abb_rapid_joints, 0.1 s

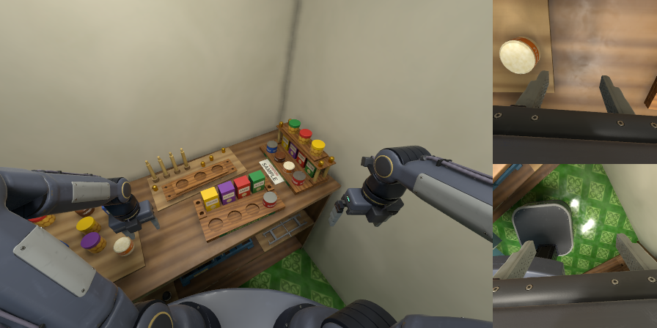R joints -22 -7 -23 120 -25 68 8, 310 -288 233, 0 0 -100, 0 -100 0, 110. L joints 6 16 -19 121 -22 37 19, 341 345 94, 1 0 -100, 45 -89 1, 69. Torso joints 532. Base. Head 1 46. Camera 52 1 726, 69 1 -73, 1 -100 0
T_ROB_R: MoveAbsJ [-21.7,-6.7,-23.1,119.8,-24.6,68.0,8.3], vmax, fine, tool0;
T_ROB_R: g_MoveTo 110.0;
T_ROB_L: MoveAbsJ [6.0,15.7,-19.1,121.5,-21.7,37.0,19.2], vmax, fine, tool0;
T_ROB_L: g_MoveTo 69.0;
Set_torso [532.1];
Set_base [0.0,0.0,0.0];
Set_head [0.7,46.5];

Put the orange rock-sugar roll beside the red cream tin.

T_ROB_R: MoveAbsJ [-21.7,-6.8,-23.1,119.8,-24.6,68.0,8.4], vmax, fine, tool0;
T_ROB_L: MoveAbsJ [13.9,14.9,-20.7,119.5,-19.1,36.6,9.6], vmax, fine, tool0;
